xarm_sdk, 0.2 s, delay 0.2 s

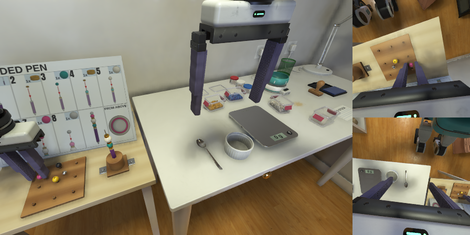R 384 -215 1022, 0 0 -100, 0 100 0, 128. L 528 260 790, 0 0 -100, 11 99 0, 24. Base. Camera 152 -28 1197, 75 -25 -61, -32 -95 0
right.set_servo_cartesian([384.5, -215.0, 1022.1, 180.0, 0.0, -180.0])
right.set_gripper_position(850)
left.set_servo_cartesian([528.3, 260.4, 790.3, -179.9, 0.1, 173.7])
left.set_gripper_position(162)
base.move(0.0, 0.0, 0.0)

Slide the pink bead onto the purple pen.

right.set_servo_cartesian([384.4, -215.0, 1022.1, 180.0, 0.0, -180.0])
left.set_servo_cartesian([528.1, 260.0, 782.4, -179.9, 0.1, 173.7])
base.move(-0.1, 0.0, 0.0)
